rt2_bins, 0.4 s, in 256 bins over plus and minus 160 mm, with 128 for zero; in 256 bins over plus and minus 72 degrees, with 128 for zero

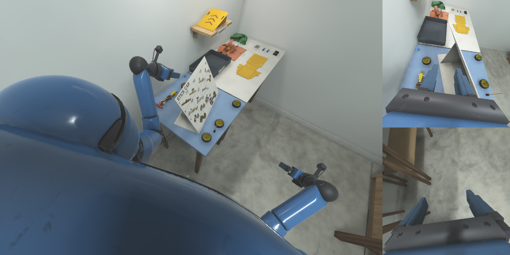R 511 -361 816, 54 13 -83, 2 -99 -14, 94. L 570 435 1094, 79 -18 -59, -20 -98 2, 41. Base. Camera 88 35 1556, 43 26 -86, 52 -86 0

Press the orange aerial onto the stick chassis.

0 128 128 128 128 128 128 0 126 62 134 128 129 125 143 128 128 128
